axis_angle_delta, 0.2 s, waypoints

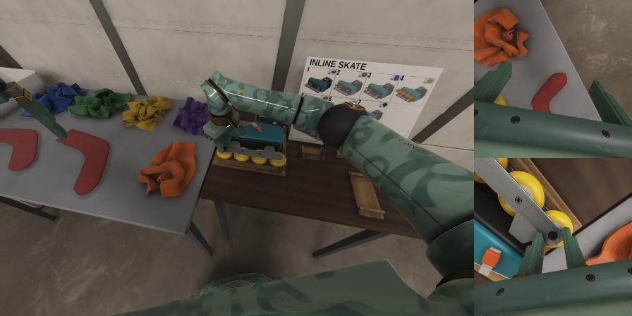R 546 -30 877, 1 -1 -100, -67 74 -1, 26. L 398 320 1108, 0 0 -100, -45 89 0, 110. Base. Camera 160 -12 1315, 60 -10 -80, -16 -99 0

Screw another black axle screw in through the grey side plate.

right position: -0.1 -0.8 2.7; rotation: -0.01 0.02 1.00 1.5
left position: 0.0 0.0 0.0
base: 0.0 0.0 0.0
